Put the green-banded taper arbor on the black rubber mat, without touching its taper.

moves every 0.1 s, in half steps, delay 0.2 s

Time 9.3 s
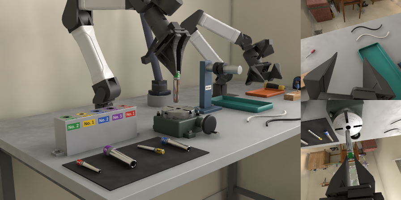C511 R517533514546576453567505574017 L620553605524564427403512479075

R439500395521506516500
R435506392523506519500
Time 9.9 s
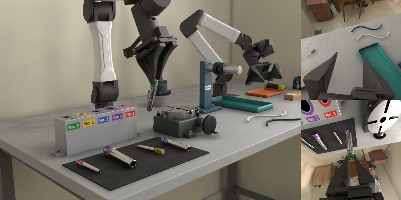C511 R500537488527592471571502571017 L619553605524564427403512479075

R456542420528508524500
R465540440524506521500
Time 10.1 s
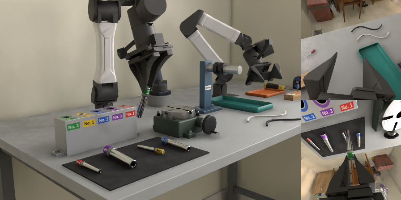C511 R494540478519596479572501569017 L620553605524564427403512479075

R475530461517504516500
R484518477512504512500
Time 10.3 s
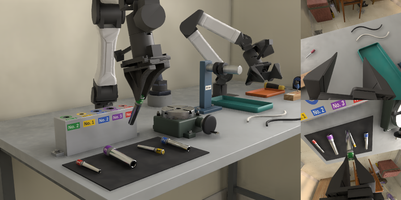C511 R491545471512599487574500567017 L620553605524564427403512479075

R490506488507502507500
hold
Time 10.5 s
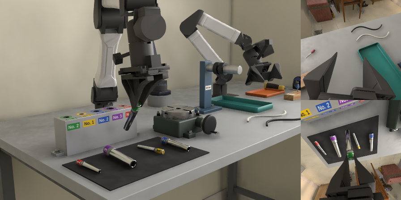C511 R489548468507599493575500567017 L619553605524564427403512479075

R496496499
hold
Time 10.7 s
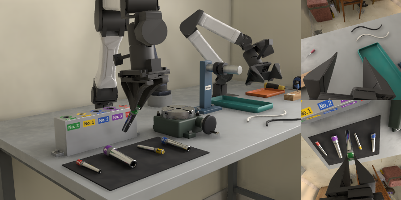C511 R488549467505600495575500566017 L620553605524564427403512479075

R496498497500500502506
R498514491503498505500
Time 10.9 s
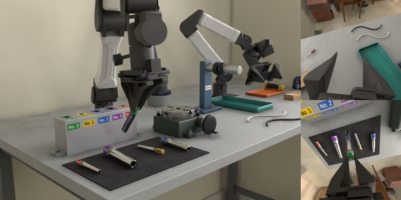C511 R488549467505600495575500566017 L620553605524564427403512479075

R497532483507496507500
R500546478508492512500
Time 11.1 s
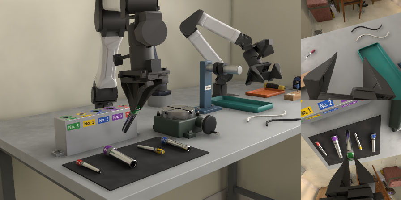C511 R489549467505600495574500567017 L619553605524564427403512479075

R505548474508492512500
R513542474506494509500
